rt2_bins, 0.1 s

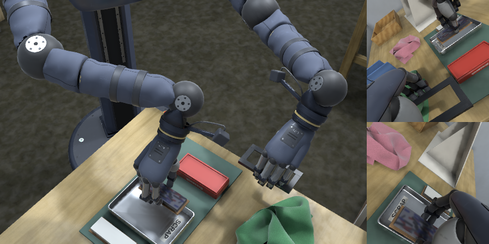R 649 -71 71, -1 2 -100, 51 -86 -2, 31, tips 15 22 124, 24 68 126, 7 68 125, -10 40 59, -21 40 54. L 690 169 88, -9 -5 -99, -46 89 0, 57, tips 16 -8 124, 21 -80 126, 4 -80 125, -13 -80 122, -27 -76 109. Base. Camera 1122 -214 867, -61 25 -75, 38 93 0

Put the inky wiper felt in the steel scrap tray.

0 130 121 127 128 128 128 212 128 128 128 128 128 128 128 128 128 128 129 127 128 129 127 128 128 128 128 128 128 146 128 128 128 128 128 128 128 128 128 128 128 128 128 128 128 128 128 128
